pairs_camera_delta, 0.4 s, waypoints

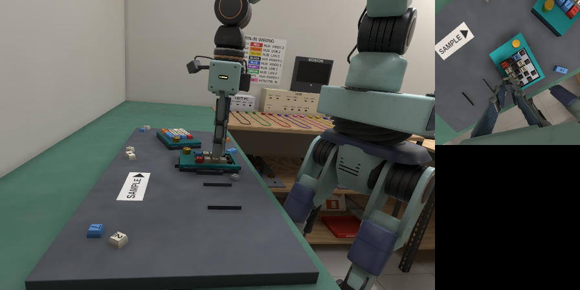R 4 1 572, -10 96 28, 17 -26 95, 13. Camera 253, 10 -95 -29

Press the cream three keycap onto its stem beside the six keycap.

position x=+12 y=-15 z=+54 rotation rx=+2.1 ry=-16.3 rz=-5.0 grip=-13
